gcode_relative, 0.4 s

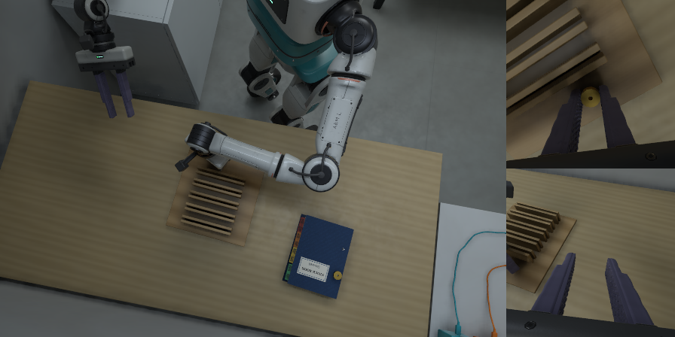R 606 12 225, 34 69 -64, 84 -53 -13, 41. L 460 214 32, 0 0 -100, 33 -95 0, 24. Base. Camera 476 479 1106, -10 -16 -98, -84 54 0

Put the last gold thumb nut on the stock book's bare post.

T2 G91 G1 X-15.1 Y36.2 Z34.3 A0.3 B0.1 C14.6 S0.3
